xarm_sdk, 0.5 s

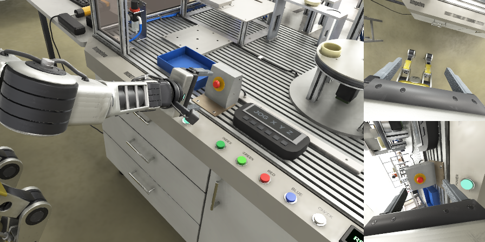R 585 -399 554, 92 8 -38, -37 -3 -93, 90. L 341 -9 791, 0 0 -100, 0 -100 0, 110. Camera 65 -857 1032, 54 54 -65, 74 -67 6
right.set_servo_cartesian([584.9, -399.1, 554.0, -112.0, 0.3, -85.2])
right.set_gripper_position(699)
left.set_servo_cartesian([341.0, -9.3, 790.9, 180.0, 0.0, 0.1])
left.set_gripper_position(850)

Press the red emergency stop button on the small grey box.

right.set_servo_cartesian([629.7, -393.8, 549.2, -112.2, 0.0, -84.6])
right.set_gripper_position(0)
left.set_servo_cartesian([341.4, -9.3, 790.6, 180.0, 0.0, 0.1])
